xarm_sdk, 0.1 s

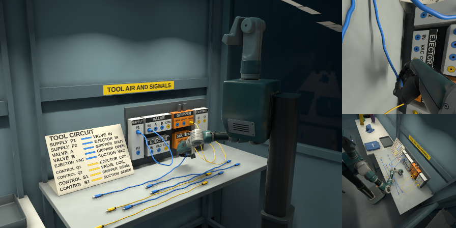R 523 -286 64, 16 -66 -73, 94 33 -10, 2, tips 18 33 106, 18 57 108, 7 44 65, -10 40 58, -21 41 53. Base. Camera -340 1050 661, 58 -79 -21, -81 -59 1
arm.set_servo_cartesian([522.6, -286.5, 63.8, -172.0, 42.3, 115.0])
arm.set_gripper_position(19)
arm.move_thumb(18.1, 33.5, 106.3)
arm.move_index(18.5, 57.4, 108.0)
arm.move_middle(6.5, 44.0, 65.2)
arm.move_ring(-9.6, 40.3, 58.1)
arm.move_little(-21.3, 40.6, 52.9)
base.move(0.0, 0.0, 0.0)

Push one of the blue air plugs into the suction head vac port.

arm.set_servo_cartesian([536.2, -299.1, 69.8, -166.2, 40.5, 133.8])
arm.set_gripper_position(0)
arm.move_thumb(19.1, 51.5, 95.3)
arm.move_index(22.5, 39.4, 95.0)
arm.move_middle(6.5, 45.0, 63.2)
arm.move_ring(-10.4, 40.9, 56.8)
arm.move_little(-21.2, 41.2, 51.5)
